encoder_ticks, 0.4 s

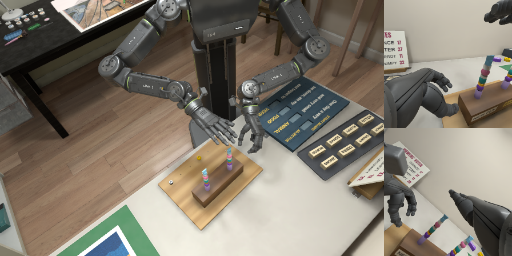R joints 50 60 -60 117 32 -37 44, 562 -165 193, 42 22 -88, 79 40 47, 25, tips 47 87 62, 23 121 81, 4 129 86, -15 120 85, -33 103 71. L joints 61 16 -88 96 7 -71 134, 567 -75 103, 36 -56 -74, -87 -48 -5, 34, tips 12 -16 104, 20 -63 105, 5 -62 105, -8 -34 56, -18 -33 50. Torso joints 718. Base. Camera 1081 -286 906, -64 5 -77, 23 97 -13
2620,2733,1360,3385,2407,1630,2549,25,47,87,62,23,121,81,4,129,86,-15,120,85,-33,103,71,2742,2231,1048,3135,2125,1245,3574,34,12,-16,104,20,-63,105,5,-62,105,-8,-34,56,-18,-33,50,718,0,0,2048

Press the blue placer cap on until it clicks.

done
